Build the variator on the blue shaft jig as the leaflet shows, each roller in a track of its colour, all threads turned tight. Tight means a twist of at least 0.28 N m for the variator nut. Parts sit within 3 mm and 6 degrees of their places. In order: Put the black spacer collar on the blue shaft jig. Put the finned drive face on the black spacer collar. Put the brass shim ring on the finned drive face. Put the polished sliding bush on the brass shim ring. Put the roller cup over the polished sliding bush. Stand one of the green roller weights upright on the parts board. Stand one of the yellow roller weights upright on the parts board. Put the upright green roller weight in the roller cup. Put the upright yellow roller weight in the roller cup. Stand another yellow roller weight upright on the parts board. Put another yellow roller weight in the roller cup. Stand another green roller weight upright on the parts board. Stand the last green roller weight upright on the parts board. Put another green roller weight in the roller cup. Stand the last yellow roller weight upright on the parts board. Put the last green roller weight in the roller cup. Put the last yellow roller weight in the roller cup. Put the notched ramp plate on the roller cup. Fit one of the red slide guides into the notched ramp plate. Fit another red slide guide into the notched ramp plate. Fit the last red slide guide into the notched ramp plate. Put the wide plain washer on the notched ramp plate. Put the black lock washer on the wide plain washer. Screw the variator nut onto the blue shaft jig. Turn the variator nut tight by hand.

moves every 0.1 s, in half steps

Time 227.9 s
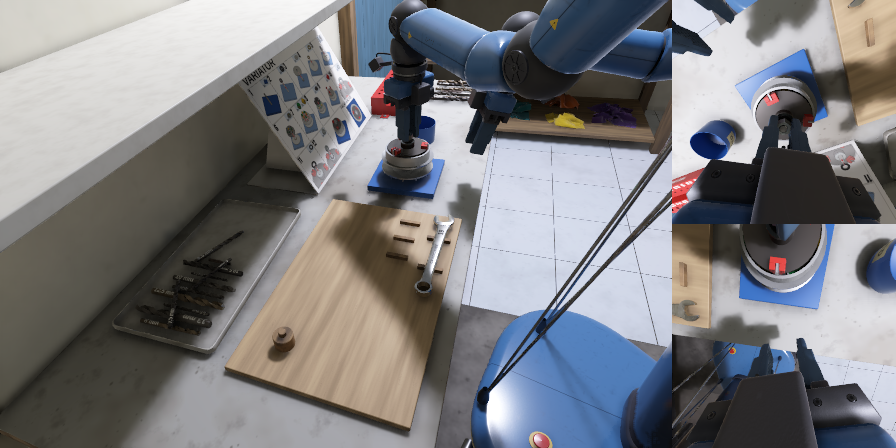C539 R565614456474597501504500600036e656561429 L531608463500600500416500445018e563546390

L500500500500498500510
L500500500500498500509
L500500500500500500500
hold
L500500500500492500500
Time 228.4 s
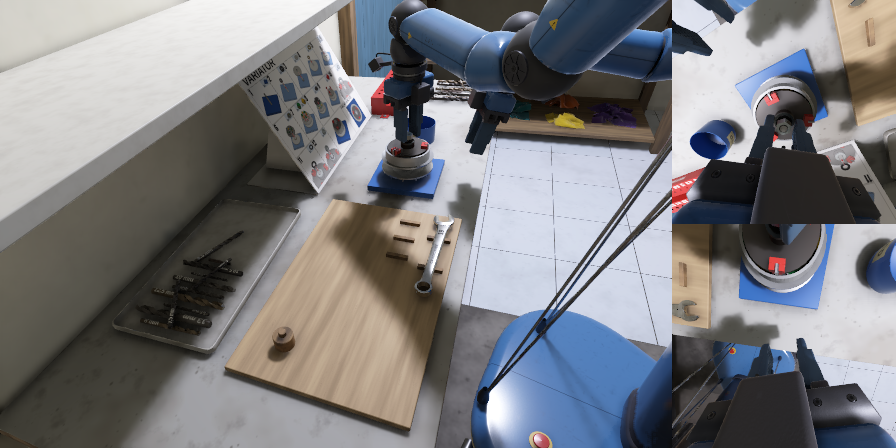C539 R565614456474597501504500600036e656561429 L531608463500600500417500445028e563546390

L500500500500450500500
L500500500500406500500
L500500500500388500500
L500498500500384500500
L500498500500382500500
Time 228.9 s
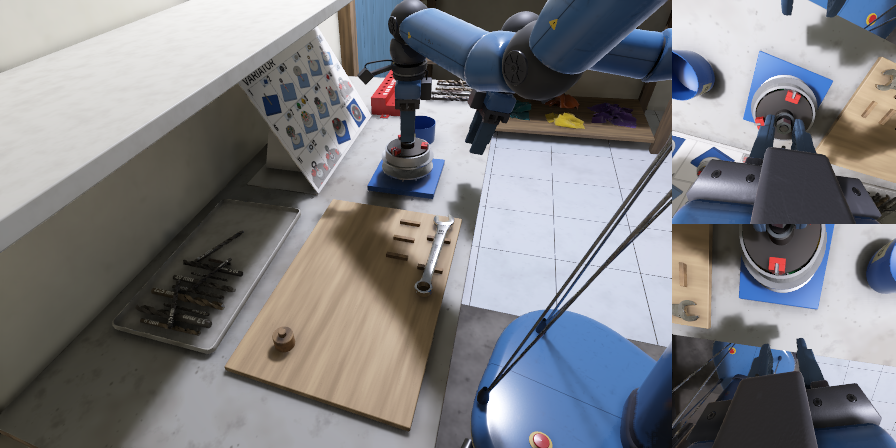C539 R565614456474597501504500600036e656561429 L531608463500600500493500400027e563546390

L500500500500382500500
L500500500500384500500
L501500498500384500500
L501500498500384500500
L500500500500384500500
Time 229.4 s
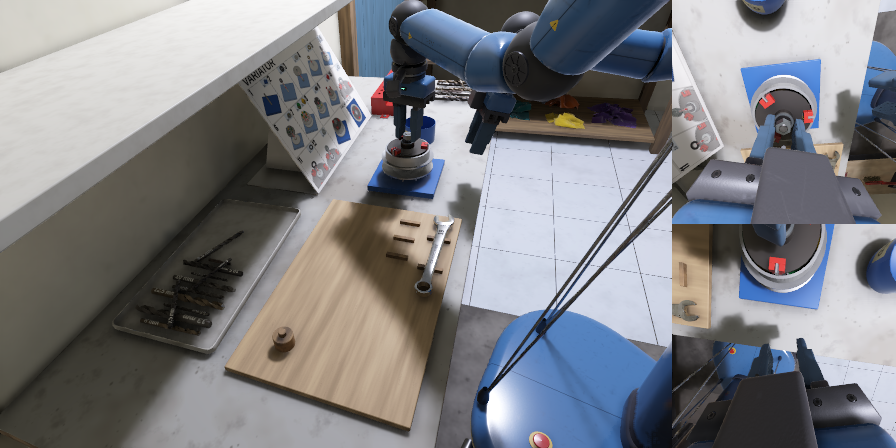C539 R565614456474597501504500600036e656561429 L531608463500600500586500449027e563547389

L500498500500382500500
L500498500500382500500
L500500500500384500500
L500500500500384500500
L500500500500382500500
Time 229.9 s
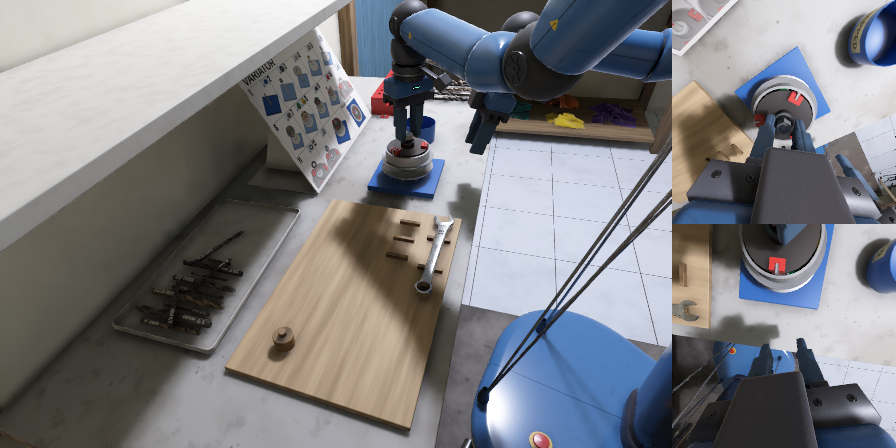C539 R565614456474597501504500600036e656561429 L531608463500600500584500554027e563547390

L500500500500382500500
L500498500500384500500
L500498500500384500500
L500500500500384500500
L500500500500382500500
